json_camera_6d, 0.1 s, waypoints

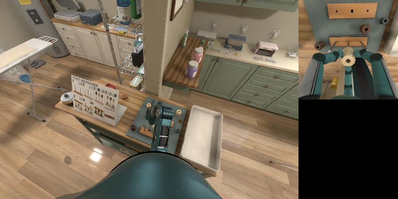R 26 160 768, 0 61 79, 60 64 -49, 31, tips 0 -24 152, 21 12 151, -21 12 152. Base. Camera 886, 0 -61 -79
{"arm": {"position": [0.026, 0.160, 0.768], "rotation": [0.801, -0.472, 0.368, 0.598, 0.637, -0.486], "gripper": 0.031, "thumb": [0.000, -0.024, 0.152], "index": [0.021, 0.012, 0.151], "middle": [-0.021, 0.012, 0.152]}, "base": [0.000, 0.000, 0.000]}

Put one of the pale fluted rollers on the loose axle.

{"arm": {"position": [0.026, 0.170, 0.781], "rotation": [0.804, -0.471, 0.362, 0.594, 0.639, -0.489], "gripper": 0.017, "thumb": [0.000, -0.008, 0.145], "index": [0.002, 0.002, 0.142], "middle": [-0.002, 0.000, 0.141]}, "base": [0.000, 0.000, -0.001]}
